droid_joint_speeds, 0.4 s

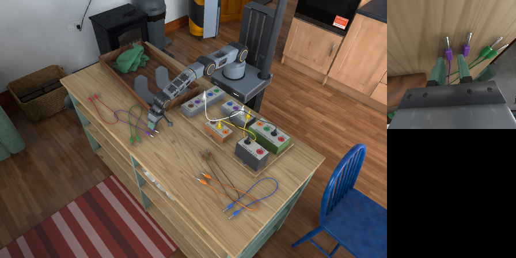R joints -1 74 29 -13 62 81, 760 -26 42, 28 -19 -94, 94 28 22, 27. Torso joints 478. Base. Camera 1367 851 1171, -49 -46 -74, -69 72 1

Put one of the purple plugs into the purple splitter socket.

[0.00, 0.08, -0.03, -0.01, -0.06, 0.01, 0.74, 0.000, 0.000, 0.000, 0.000]
